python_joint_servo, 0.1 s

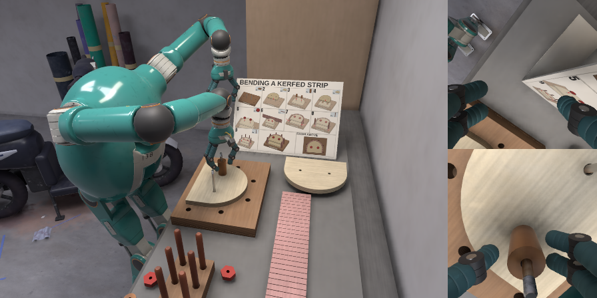R joints 118 34 -87 101 -79 80 36, 406 32 109, 0 -5 -100, -58 -82 4, 41, tips 0 -30 145, 12 29 146, -12 29 146. L joints 151 105 -112 139 -64 89 105, 301 288 225, 0 0 -100, 69 73 0, 62, tips 0 40 146, 12 -39 147, -12 -39 147. Torso joints 439. Base. Camera 821 -776 739, -38 76 -53, 91 42 -6
right.servo_j([2.064, 0.589, -1.517, 1.760, -1.374, 1.401, 0.620])
right.gripper.move(0.041)
right.move_thumb(0.000, -0.030, 0.145)
right.move_index(0.012, 0.029, 0.146)
right.move_middle(-0.012, 0.029, 0.146)
left.servo_j([2.640, 1.825, -1.956, 2.419, -1.113, 1.552, 1.841])
left.gripper.move(0.062)
left.move_thumb(0.000, 0.040, 0.146)
left.move_index(0.012, -0.039, 0.147)
left.move_middle(-0.012, -0.039, 0.147)
torso.move(0.439)
base.move(0.000, 0.000, 0.000)

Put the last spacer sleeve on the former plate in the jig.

right.servo_j([2.072, 0.593, -1.510, 1.760, -1.364, 1.408, 0.618])
right.gripper.move(0.045)
right.move_thumb(0.000, -0.032, 0.145)
right.move_index(0.012, 0.030, 0.146)
right.move_middle(-0.012, 0.030, 0.146)
left.move_index(0.012, -0.038, 0.147)
left.move_middle(-0.012, -0.039, 0.146)
